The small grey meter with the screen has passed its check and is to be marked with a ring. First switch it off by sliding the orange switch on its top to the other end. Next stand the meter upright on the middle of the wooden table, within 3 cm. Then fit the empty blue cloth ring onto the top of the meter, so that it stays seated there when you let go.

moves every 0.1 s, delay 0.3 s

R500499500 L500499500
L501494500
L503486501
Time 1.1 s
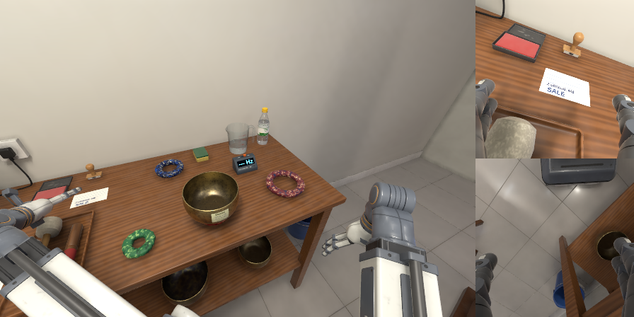C534 R584637325501600500407501537126t500425646i512574647m488574647e575586304 L347620361468551580582473550126t500575645i512426647m488426647e388595302

L510479506498501500500
L520475513495502500500
L531480521491503499500
L540488528488504498500
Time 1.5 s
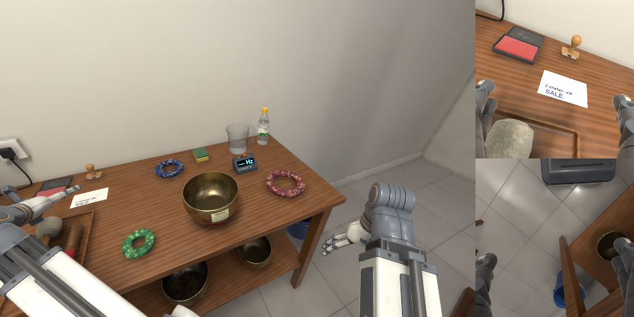C534 R584637325501600500407501537126t500425646i512574647m488574647e575586304 L348616362468552579583474550126t500575645i512426647m488426647e389591303

L545495532487504497500
L546497532487504497500
R501499499 L546498531488504497500
L547498531489503496500
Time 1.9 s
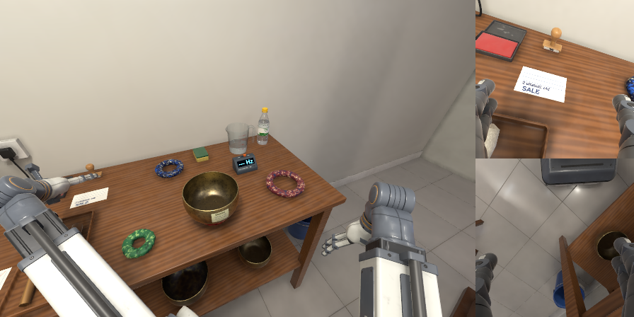C534 R584637325501600500407501537126t500425646i512574647m488574647e575586304 L364611373473564572584480550126t500575645i512426647m488426647e399581316

L547499531490502497500
L547499531491502497500
L547499530492503497500
L548499529493503498500
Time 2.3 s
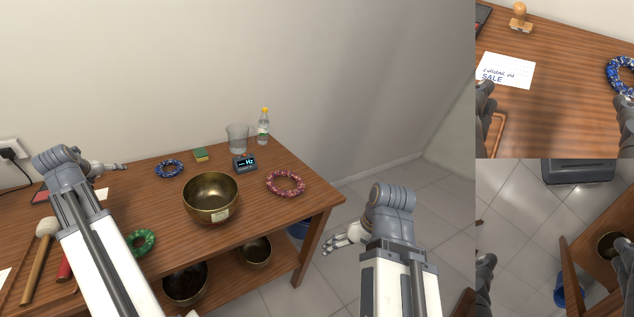C534 R584637325501600500407501537126t500425646i512574647m488574647e575586304 L383611386479577561585484549126t500575645i512426647m488426647e411575332

L548500528493502499500
L548500528494502499500
L549499528495502499500
L549499527496502499500
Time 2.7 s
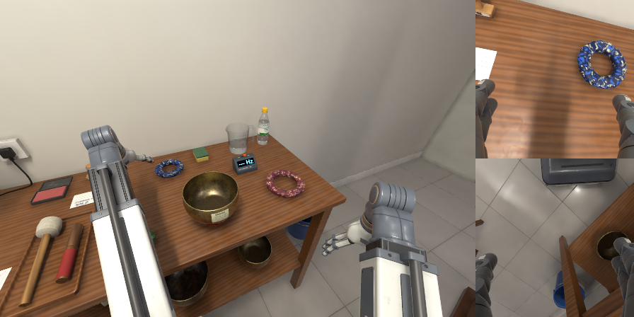C534 R584637325501600500407501537126t500425646i512574647m488574647e575586304 L403611398483584552587488548126t500575645i512426647m488426647e425571347

L549499526496502499500
L549499526496502500500
L550499526497502500500
L550499525498502500500
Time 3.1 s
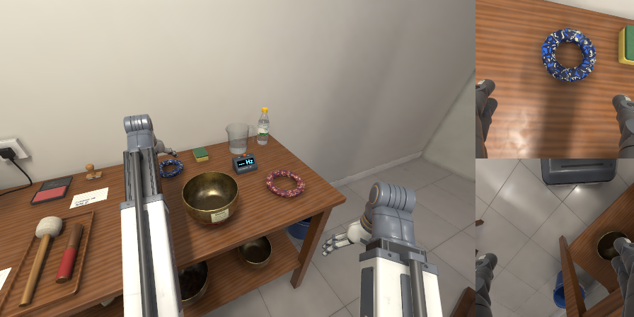C534 R584637325501600500407501537126t500425646i512574647m488574647e575586304 L424612410485587546588490547126t500575645i512426647m488426647e440569360

L550499524498502501500
L550499524
L550498524499501501500
L551498523499501501500
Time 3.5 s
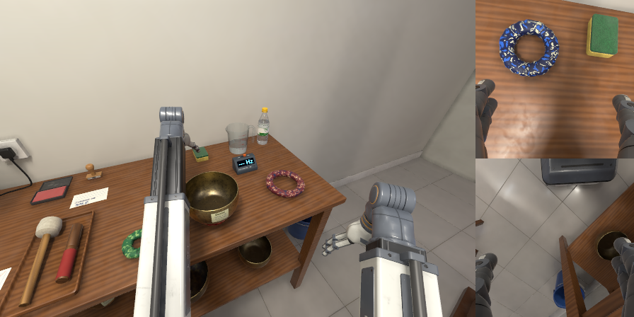C534 R584637325501600500407501537126t500425646i512574647m488574647e575586304 L445612421485589543589493545126t500575645i512426647m488426647e457567372

L551498523499501501500
L551499523500501502500
L551500522500501502500
L551500521500501502500
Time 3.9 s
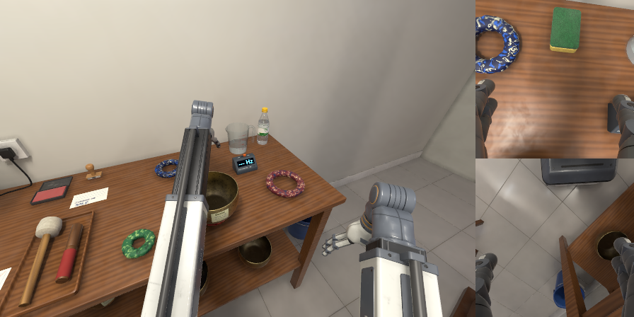C534 R584637325501600500407501537126t500425646i512574647m488574647e575586304 L466612431484590541589496544126t500575645i512426647m488426647e475566383

L548499520
L545499518501501501500
L536499514501501502500
L526498510
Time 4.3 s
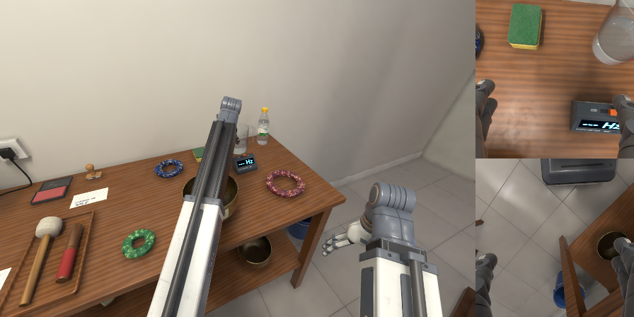C534 R584637325501600500407501537126t500425646i512574647m488574647e575586304 L487612441481589541590499544126t500575645i512426647m488426647e494566393

L514498506
L505498502501500500500
hold
hold
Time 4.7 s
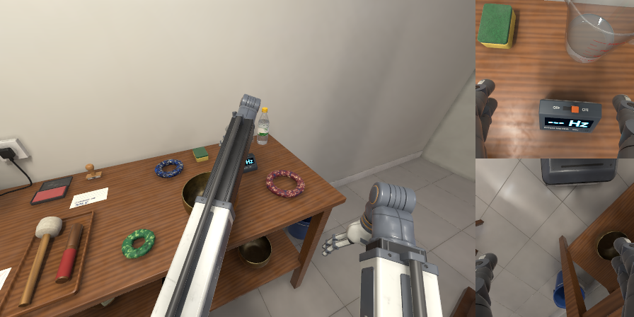C534 R584637325501600500407501537126t500425646i512574647m488574647e575586303 L498612446480589542590500543126t500575645i512426647m488426647e505566398

hold
L500499499
hold
L500498498
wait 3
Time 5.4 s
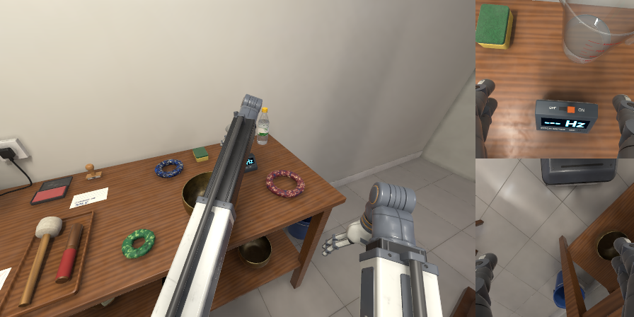C534 R584637325501600500407501537126t500425646i512574647m488574647e575586304 L499612446480588542590500543126t500575645i512426647m488426647e505566397

L497505496500501500500
L495512492
L493520488500502500500
L492523486500502499500
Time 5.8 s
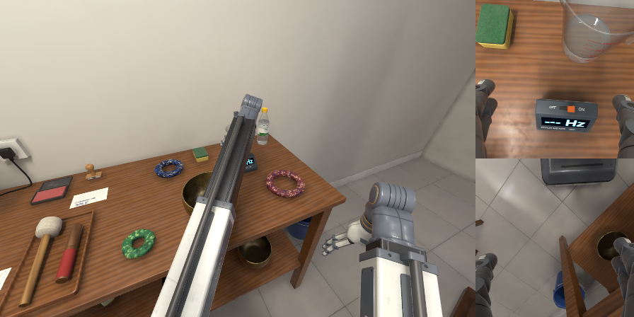C534 R584637325501600500407501537126t500425646i512574647m488574647e575586304 L498613445480588542591500542126t500575645i512426647m488426647e505567397

L493521489
L495517493500501500500
L497514496
L496510497
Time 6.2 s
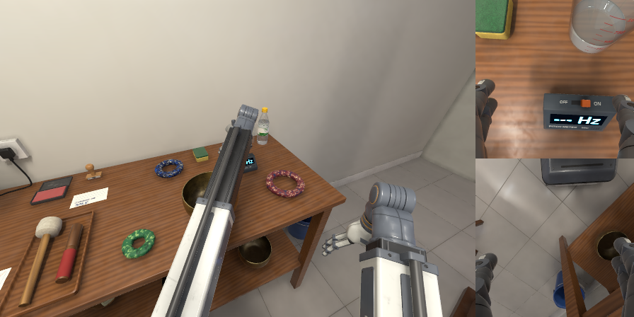C534 R584637325501600500407501537126t500425646i512574647m488574647e575586304 L496622441482588543591499540126t500575645i512426647m488426647e501575391

L495505497
L494501497
L493499497
L493498496
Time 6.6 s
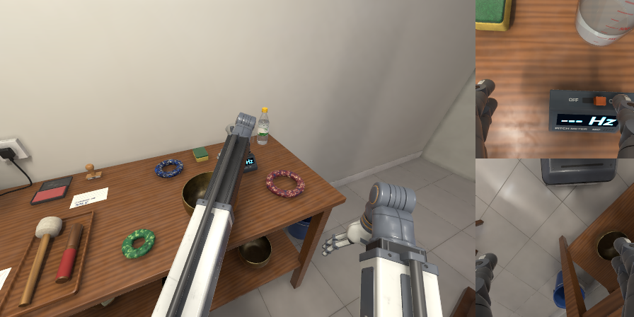C534 R584637325501600500407501537126t500425646i512574647m488574647e575586304 L494627440482588543592500540126t500575645i512426647m488426647e500580390

L493498496
L493499496
L493499496
L493499496
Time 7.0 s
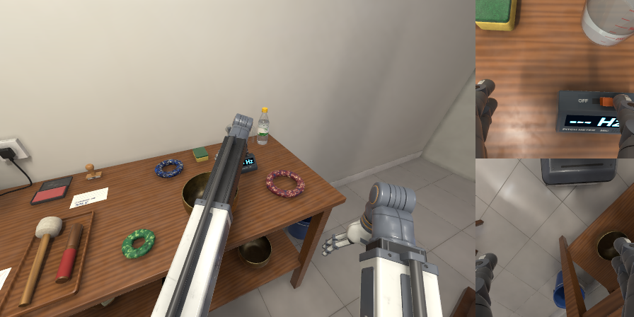C534 R584637325501600500407501537126t500425646i512574647m488574647e575586304 L491627438482588543592500540126t500576645i512426647m488426647e497580389

hold
L499497499
L502493500
L506489501
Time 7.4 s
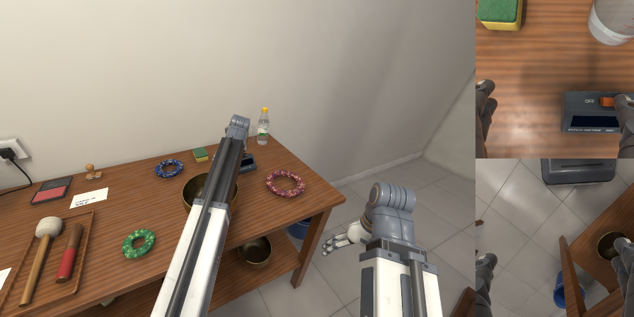C534 R584637325501600500407501537126t500425646i512574647m488574647e575586304 L489627437482588543592500540126t500576645i512426647m488426647e495580388

L516489504
L526491506
L532495506
L531498505
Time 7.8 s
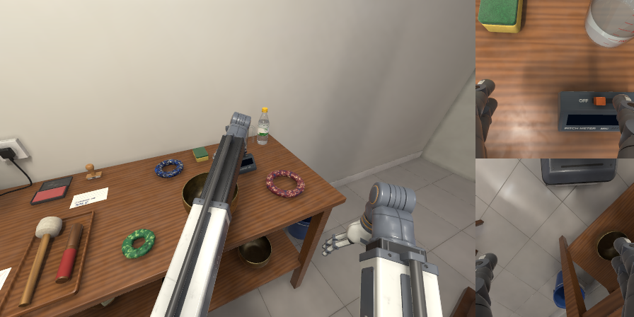C534 R584637325501600500407501537126t500425646i512574647m488574647e575586304 L492624438482588543592500540126t500575645i512426647m488426647e498577389

L525499504
L517499503
L509499501
hold
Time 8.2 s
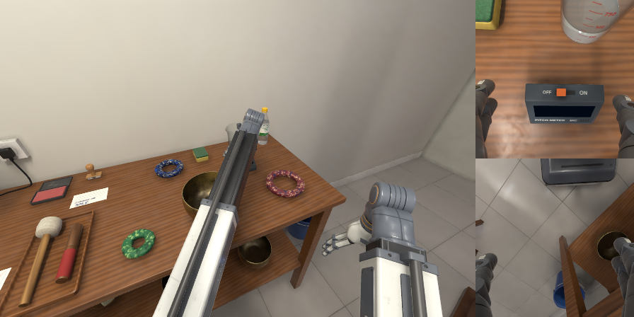C534 R584637325501600500407501537126t500425646i512574647m488574647e575586304 L504623441481588543592500540126t500575645i512426647m488426647e509576392

hold
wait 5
L499506499
L498514499500499500500t500495500i500504500m500504500
L498521499t500488500i500512500m500512500
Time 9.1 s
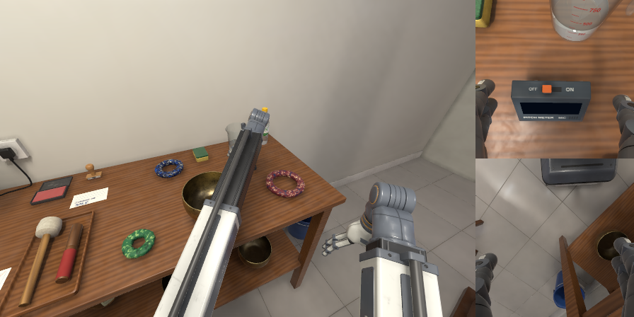C534 R584637325501600500407501537126t500425646i512574647m488574647e575586304 L507623442481588543592500540126t500575645i512426647m488426647e511576393

L498524498500498500500t500488500i500512500m500512500
L498523498t500490500i500511500m500511500
L498519498t500493500i500504500m500504500
L499510499t500499501i500501500m500501500
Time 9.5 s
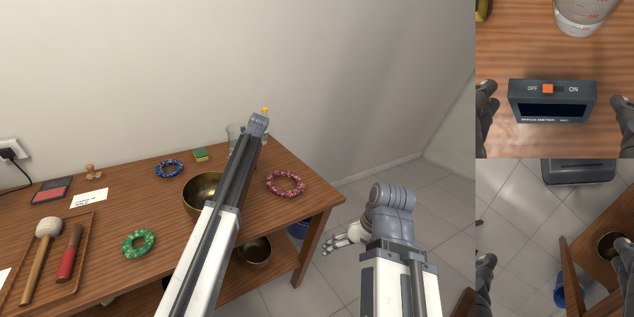C534 R584637325501600500407501537126t500425646i512574647m488574647e575586304 L506630441481588543591500541116t500567646i512434647m488434647e510583392

Lt500499502i500503501m500503501
Lt500494503i500507502m500507502
Lt500491503i500508502m500508502
L499498499t500490502i500510501m500510501
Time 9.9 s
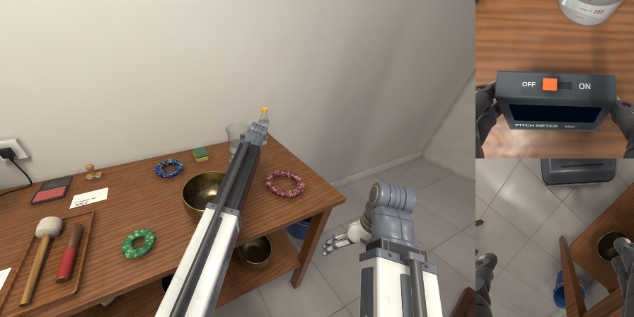C534 R584637325501600500407501537126t500425646i512574647m488574647e575586304 L506637441480588542591500542108t500564646i512438647m488439647e510588392

L499492499t500489501
L498483499
L493471496
L486464492
L473467485
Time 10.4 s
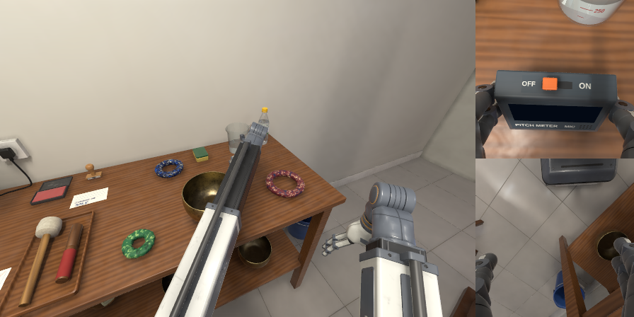C534 R584637325501600499407501537126t500425646i512574647m488574647e575586304 L505635441480588542591500542106t500563647i512440647m488440647e510585392

L462475479
L454486475
L452493474
L451497474
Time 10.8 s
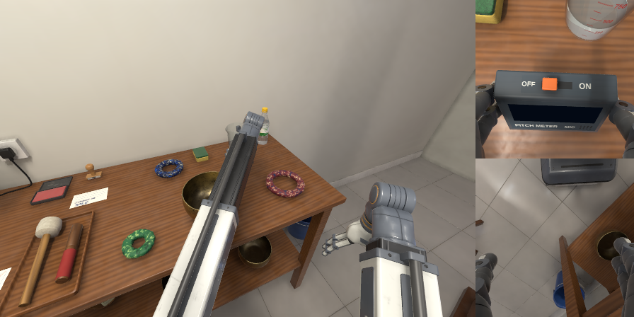C534 R584637325501600499407501537126t500425646i512574647m488574647e575586303 L497623437481588542591500542106t500563646i512440647m488440647e501575387

L452498474
L452499474
L452498474
L451498474500499501500
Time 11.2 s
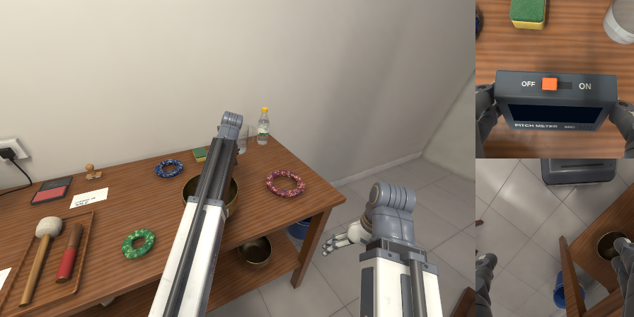C534 R584637325501600500407501537126t500425646i512574647m488574647e575586303 L477621426481588543591500542106t500563646i512440647m488440647e484575376

L451499475
L452499475
L452498474
L452498474
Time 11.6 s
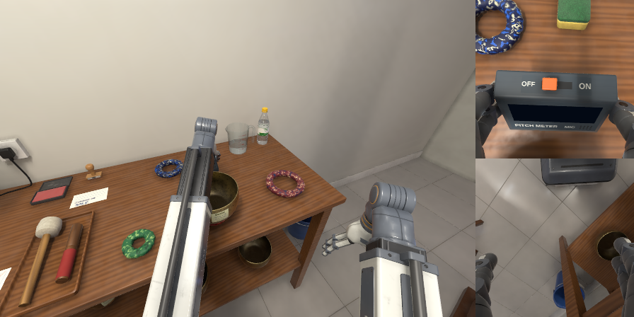C534 R584637325501600500407501537126t500425646i512574647m488574647e575586304 L457621415480588543591500542106t500563646i512440647m488440647e467576365

L452498474
L451499474
L451500474
L452503475
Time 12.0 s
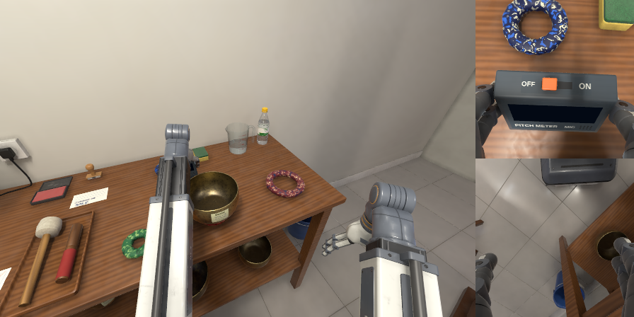C534 R584637325501600500407501537126t500425646i512574647m488574647e575586304 L437621405480588543591500542106t500563646i512440647m488440647e451577355

L456508476
L468519482
L481528489
L492527495
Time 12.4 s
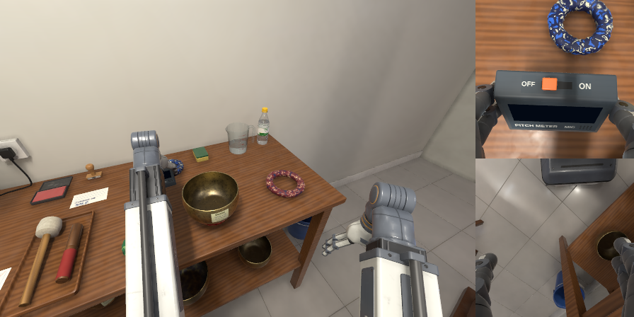C534 R584637325501600500407501537126t500425646i512574647m488574647e575586304 L416623394480588543591500542106t500563646i512440647m488440647e435579346

L498520497
L500514499
L500510499
L501505499
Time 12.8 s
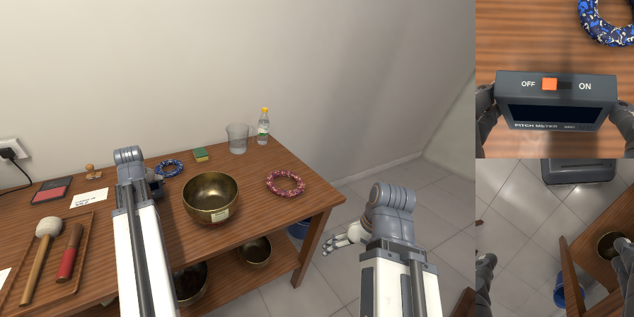C534 R584637325501600500407501537126t500425646i512574647m488574647e575586304 L409634390480588542591500542106t500563646i512440647m488440647e432588343

hold
hold
Lt500492502i500510501
Lt500499501i500502501m500502501
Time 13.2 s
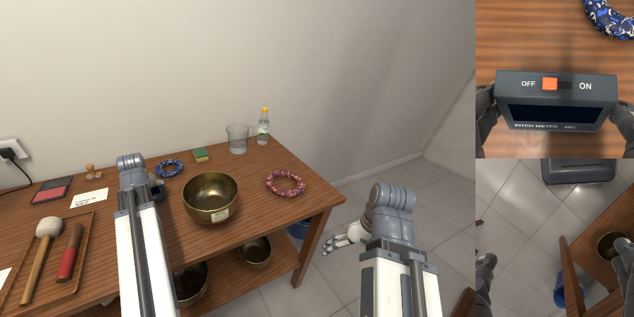C534 R584637325501600500407501537126t500425646i512574647m488574647e575586304 L409637390480588543591500542106t500563646i512440647m488440647e432590343

Lt500513496i500485497m500485497
Lt500527488i500468489m500468489
L500500500t500534482i500467486m500467486
Li500475487m500475487
Lt500514490i500484489m500484489
Lt500507494
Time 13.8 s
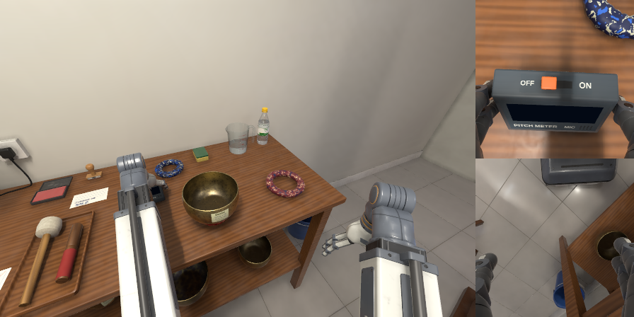C534 R584637325501600500407501537126t500425646i512574647m488574647e575586304 L409638390480588542591500542126t500580640i512419642m488419642e432591343

hold
L500498499t500497503i500505503m500505503
L500492499t500488510i500513509m500513509
L500484501i500513508m500513508
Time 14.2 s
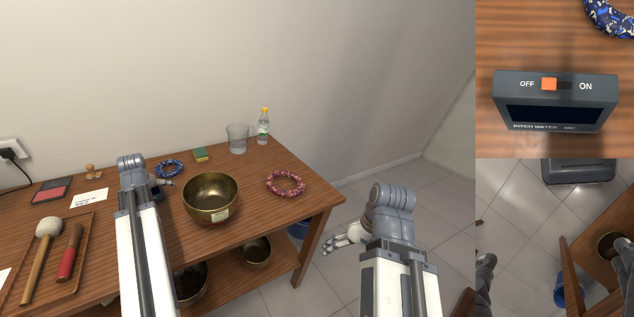C534 R584637325501600500407501537126t500425646i512574647m488574647e575586304 L409638390480588542591500542126t500601627i512399629m488399630e432591343

L501475506t500487510i500512507m500511507
L502471513500501500500t500495504i500508505m500508505
L504475527499503500500t500495504
L506485540499504501500t500498501i500501501m500502501
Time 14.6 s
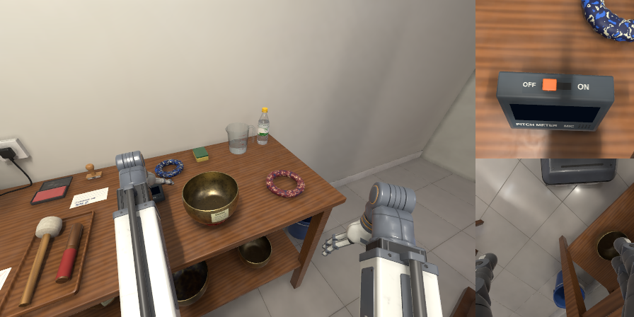C534 R584637325501600500407501537126t500425646i512574647m488574647e575586304 L409634391480588542591500542126t500591635i512410637m488411637e432586344

L507494549499504501500t500493503i500504502m500505502
L506500550499504501500t500499501i500501501m500501501
L506502550499504501500
L507503548499504501500
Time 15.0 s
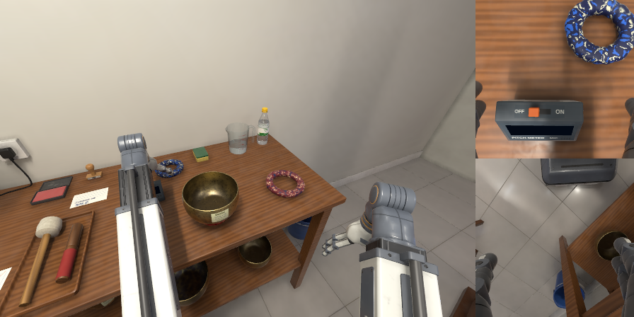C534 R584637325501600500407501537126t500425646i512574647m488574647e575586304 L411625404481589542592501539126t500585639i512416640m488416641e431579360

L506502544499504500500
L505502538500504500500
L504501528
L503500518500501501500
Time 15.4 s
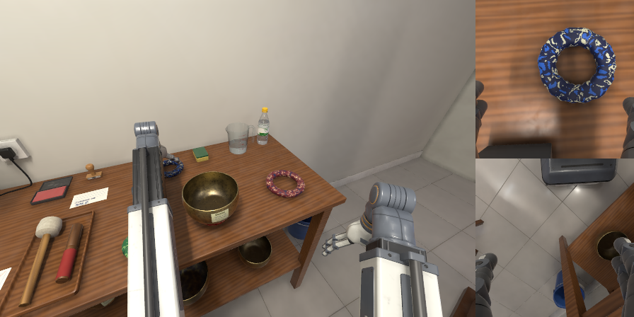C534 R584637325501600500407501537126t500425646i512574647m488574647e575586304 L413627425482590541594503533126t500585640i512417641m488417641e432579380

L502499508
L501499502500501500500
hold
hold
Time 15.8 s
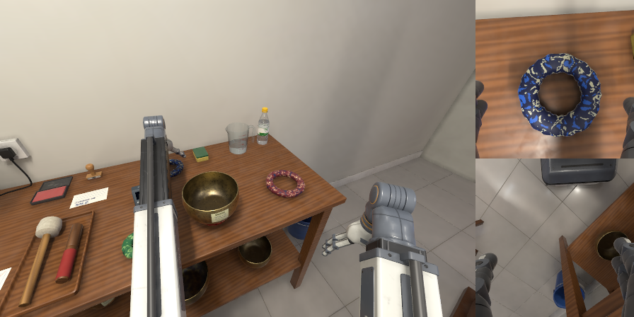C534 R584637325501600500407501537126t500425646i512574647m488574647e575586303 L415628436483590540595504530126t500585640i512417641m488417642e432579389

L500504500
L501511500
L501517500
L501519501t500494503i500505503m500505503
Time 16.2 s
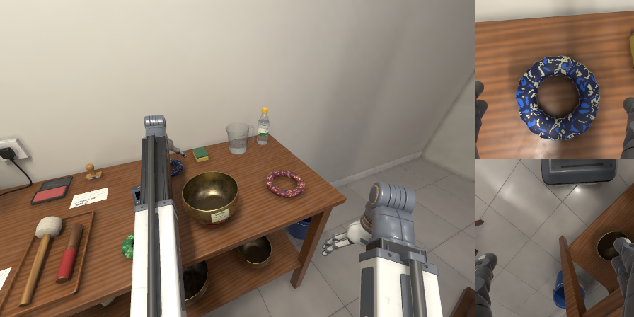C534 R584637325501600500407501537126t500425646i512574647m488574647e575586304 L415628436484590541595504530126t500585640i512417641m488417642e432580389

L501519501t500493504i500506504m500506504
L501518500i500506503m500506503
L500515499t500496502i500506503m500506503
L500513499t500497501i500507502m500507502
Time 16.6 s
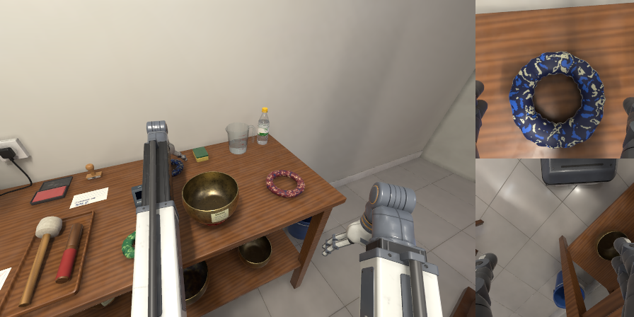C534 R584637325501600500407501537126t500425646i512574647m488574647e575586304 L415636437484590541595504530126t500582642i512419643m488419643e432587389

L500507499t500498501i500505501m500505501
Lt500503499i500504501m500504501
Li500506501m500501501
Lt500502499
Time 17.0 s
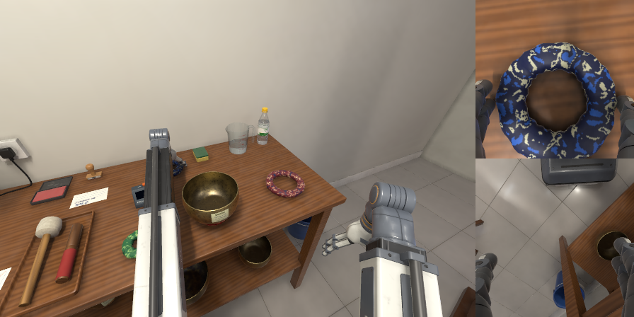C534 R584637325501600500407501537126t500425646i512574647m488574647e575586303 L415642437484590541595504530126t500577644i512426646m488427646e432592389

Li500505500m500501500
Li500504500m500501500
Li500504500
Lt500497501i500499500
Lt500491504i500502501m500504501
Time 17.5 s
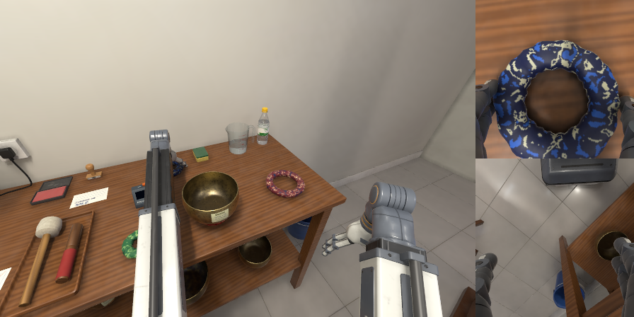C534 R584637325501600500407501537126t500425646i512574647m488574647e575586304 L415643437484590541595504530126t500580643i512433647m488428647e432592389

Lt500487505i500505501m500506502
Lt500487505i500509502m500509503
Li500509502
L500498499i500510502m500509503
L500492499
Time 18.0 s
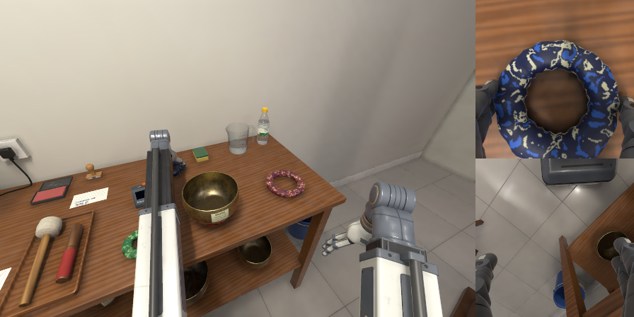C534 R584637325501600500407501537126t500425646i512574647m488574647e575586304 L415642437484590541595504530126t500576645i512434647m488429647e432592389

L500484499t500491503
L500473499
L500464497
L499457491
L497455483
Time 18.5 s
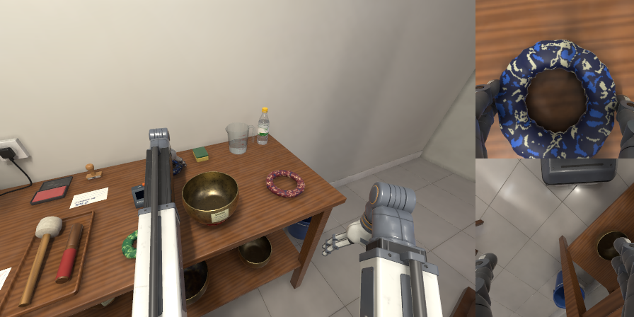C534 R584637325501600500407501537126t500425646i512574647m488574647e575586303 L415638437484590541595504530124t500574646i512436647m488431648e432587389

L495465470
L493478459
L492488452
L491493449500499500500i500509501m500506501
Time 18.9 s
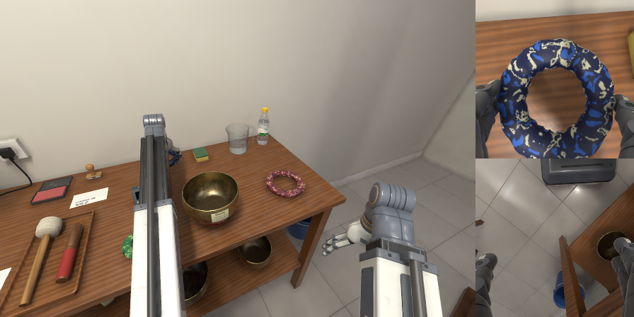C534 R584637325501600499407501537126t500425646i512574647m488574647e575586303 L414622432484590541595504530121t500573646i512437647m488432648e431573383

L491496449
L492497450
L493500455
L494504463
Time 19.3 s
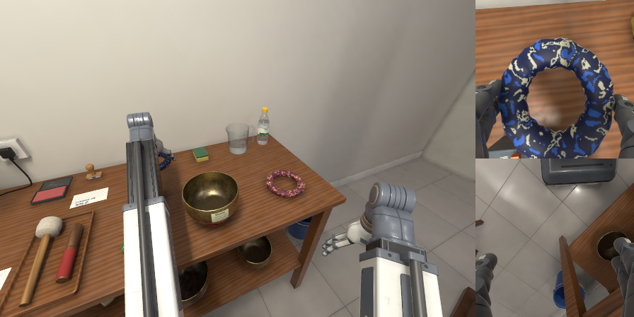C534 R584637325501600499407501537126t500425646i512574647m488574647e575586304 L411617412483590541595504530119t500572646i512438648m488434648e430572363

L495508476t500492501i500508501
L498511489
L500508497
Lt500493502i500510501m500505500
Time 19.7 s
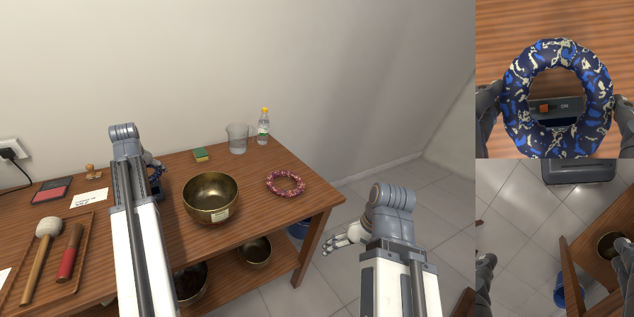C534 R584637325501600500407501537126t500425646i512574647m488574647e575586304 L408619395483590541595504530117t500572646i512439648m488435648e428575349

hold
hold
Lt500491502i500510501m500504500
hold
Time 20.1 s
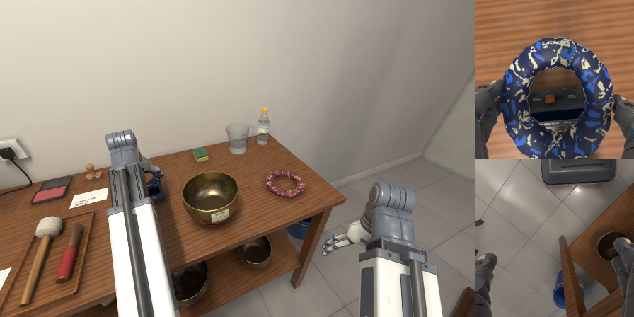C534 R584637325501600500407501537126t500425646i512574647m488574647e575586304 L408622393483590541595504531115t500570646i512440648m488437648e428576348

hold
L501499499
Li500511501m500504501
Lt500491501i500512501m500505501
